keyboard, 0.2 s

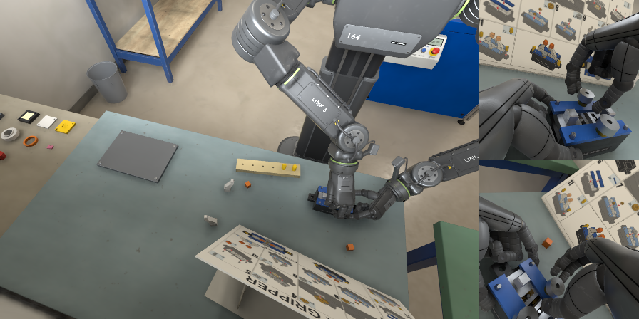R 250 616 256, -1 100 2, 0 2 -100, 28, tips 12 19 105, 20 59 105, 5 59 105, -8 34 52, -18 33 47. L 291 647 268, -81 53 26, 31 0 95, 35, tips 13 -8 104, 13 -73 105, 5 -37 52, -8 -36 47, -18 -36 43. Base. Camera 677, -1 84 54, 100 1 0

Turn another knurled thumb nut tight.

R> a1 f1 w1 q14 ring 0 0 1 L> x15 thumb 1 2 1 index 0 -1 0
